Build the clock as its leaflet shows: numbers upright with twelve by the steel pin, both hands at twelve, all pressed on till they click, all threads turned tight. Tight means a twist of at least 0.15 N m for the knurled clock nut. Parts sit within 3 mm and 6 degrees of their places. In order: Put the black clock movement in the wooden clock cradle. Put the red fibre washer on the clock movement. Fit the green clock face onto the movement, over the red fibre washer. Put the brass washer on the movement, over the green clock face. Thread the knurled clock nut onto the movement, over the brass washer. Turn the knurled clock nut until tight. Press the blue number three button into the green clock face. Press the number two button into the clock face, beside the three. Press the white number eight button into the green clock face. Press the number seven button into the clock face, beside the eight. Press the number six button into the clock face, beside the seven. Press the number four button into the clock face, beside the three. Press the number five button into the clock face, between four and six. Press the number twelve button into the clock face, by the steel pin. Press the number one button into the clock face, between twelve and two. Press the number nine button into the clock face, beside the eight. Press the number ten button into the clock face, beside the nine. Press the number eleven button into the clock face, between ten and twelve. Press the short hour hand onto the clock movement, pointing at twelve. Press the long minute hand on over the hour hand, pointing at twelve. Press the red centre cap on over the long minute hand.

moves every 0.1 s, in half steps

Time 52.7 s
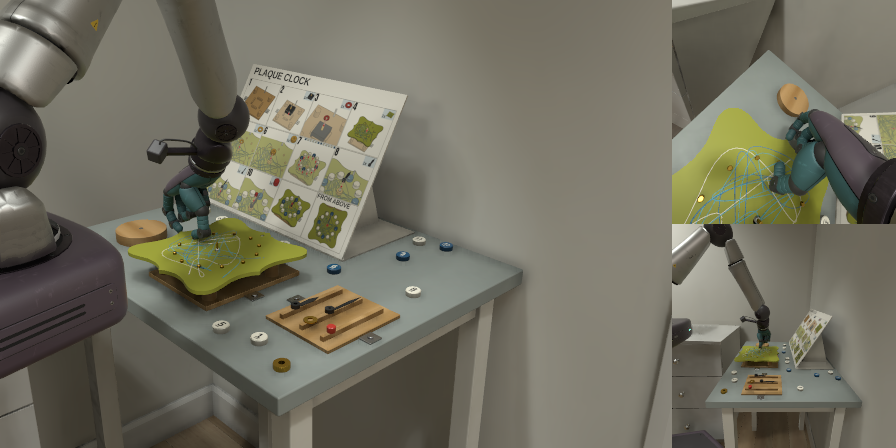C523 R439618523507599492431510571024t517520608i517572608m506546563r490543556l478542551e447488467

R501512497
R501512497
R501512497
R501510497
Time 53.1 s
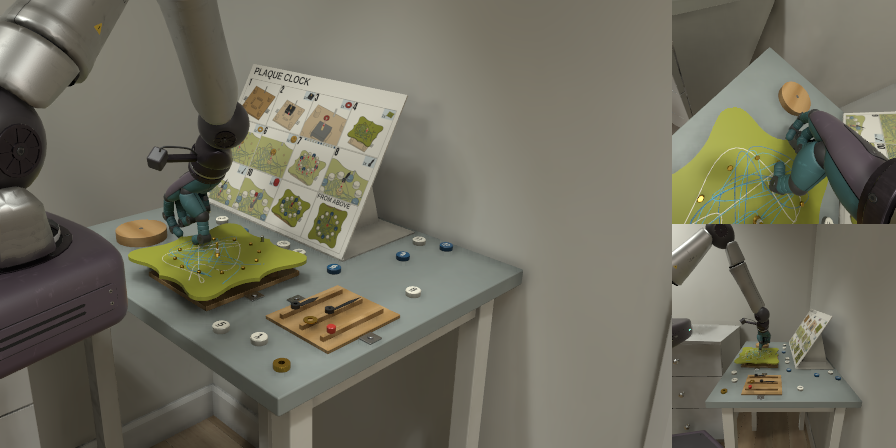C523 R439620524507600493431510571024t517520608i517572608m506546563r490543556l478542551e448489467

R501510497
hold
hold
hold
hold
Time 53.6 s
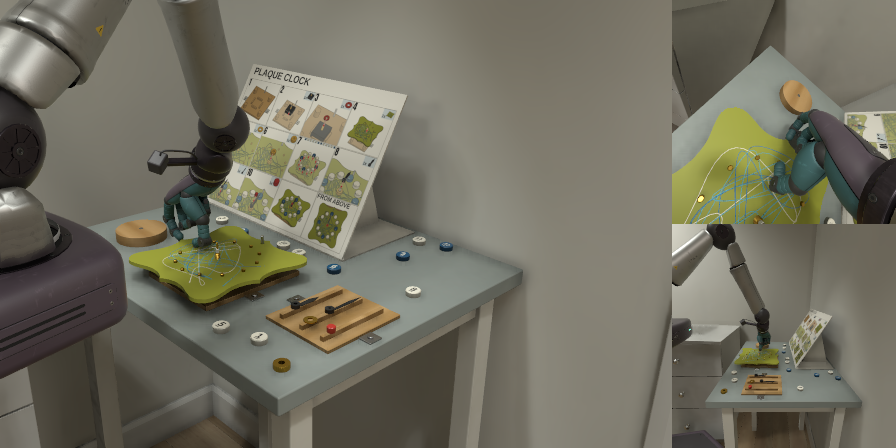C523 R439621524507600493431510571024t517520607i517572608m506546563r490543556l478542551e449490468

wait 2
R501500497t500515494i502487496
Rt500511496i502490497
Rt500504499i501496499
Rt500499500i500501500
